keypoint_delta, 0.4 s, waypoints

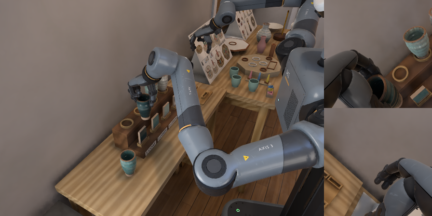R 186 506 1172, 4 99 15, -87 -4 49, 59, tips 17 9 124, 27 85 125, 6 85 125, -13 41 67. L -77 517 747, 0 100 0, 79 0 -62, 46, tips 17 -13 123, 26 -74 125, 6 -76 125, -13 -42 57. Camera 723, -1 60 80, 100 2 0

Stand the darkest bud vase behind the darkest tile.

R500500500504500498496500502t500500500i500500500m500500500r500500499 L433504496488501513508500490t501482497i499509498m500510498r500500500
